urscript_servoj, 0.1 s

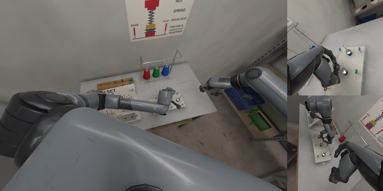R joints 35 68 -41 104 102 -62 -52, 531 -229 222, -1 0 -100, 15 99 -1, 19, tips 17 22 107, 26 71 109, 6 44 75, -13 40 66. L joints 25 26 -70 102 -4 -70 73, 472 -29 97, 1 -1 -100, -99 16 -1, 10, tips 17 -27 108, 25 -62 110, 6 -46 64, -14 -43 56. Torso joints 856. Base. Head 22 62. Camera 110 24 742, 44 17 -88, 37 -93 0
servoj([0.6052, 1.1943, -0.7243, 1.8087, 1.7808, -1.0840, -0.9137]) # right
rq_move(204) # right
set_thumb([0.017, 0.022, 0.107]) # right
set_index([0.026, 0.071, 0.109]) # right
set_middle([0.006, 0.044, 0.075]) # right
set_ring([-0.013, 0.040, 0.066]) # right
servoj([0.4412, 0.4541, -1.2242, 1.7757, -0.0667, -1.2292, 1.2727]) # left
rq_move(228) # left
set_thumb([0.017, -0.027, 0.108]) # left
set_index([0.025, -0.062, 0.110]) # left
set_middle([0.006, -0.046, 0.064]) # left
set_ring([-0.014, -0.043, 0.056]) # left
set_torso([0.856])
set_base([0.000, 0.000, 0.0000])
set_head([0.3796, 1.0827])

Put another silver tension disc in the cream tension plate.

set_thumb([0.017, 0.021, 0.107]) # right
set_middle([0.006, 0.044, 0.074]) # right
servoj([0.4369, 0.4484, -1.2286, 1.7536, -0.0752, -1.2111, 1.2780]) # left
rq_move(255) # left
set_thumb([0.019, -0.031, 0.106]) # left
set_index([0.025, -0.057, 0.107]) # left
set_middle([0.006, -0.045, 0.064]) # left
set_ring([-0.013, -0.042, 0.056]) # left
set_base([0.000, 0.000, -0.0004])
